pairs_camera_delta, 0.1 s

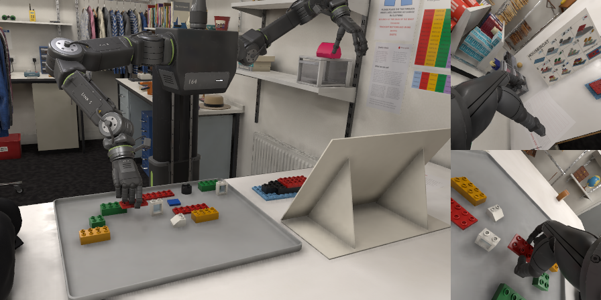R -227 138 958, -5 95 29, 47 28 -83, 17, tips 14 19 91, 14 59 91, 5 38 52, -8 34 48, -18 34 44. L 400 -324 1282, -5 96 29, -59 -26 76, 81, tips 13 10 103, 18 -89 104, 3 -89 105, -11 -90 102, -24 -88 86. Base. Camera 471, 5 -95 -29

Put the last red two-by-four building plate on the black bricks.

R: position x=+43 y=-27 z=+17 rotation rx=+0.6 ry=-9.9 rz=-3.0 grip=-15 thumb thumb_x=+2 thumb_y=+17 thumb_z=-6 index index_x=+3 index_y=-16 index_z=-7 middle middle_x=+0 middle_y=+0 middle_z=+1 ring ring_x=+0 ring_y=+1 ring_z=-1 little little_x=+0 little_y=+1 little_z=-1 | L: position x=+0 y=+0 z=+0 rotation rx=+0.0 ry=+0.0 rz=+0.1 | base forward=+0 left=+0 turn_left=+0.0
